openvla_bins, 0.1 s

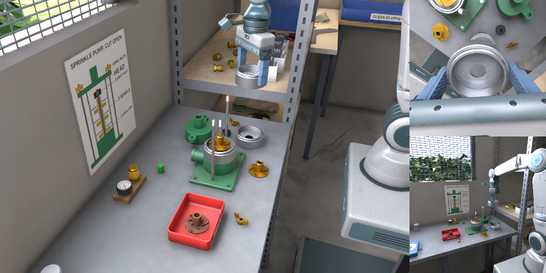R 127 -170 942, -1 83 56, -46 -50 73, 88. Base. Camera 629, 1 -83 -56

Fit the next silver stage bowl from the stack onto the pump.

117 131 114 128 128 128 182 128 128 128
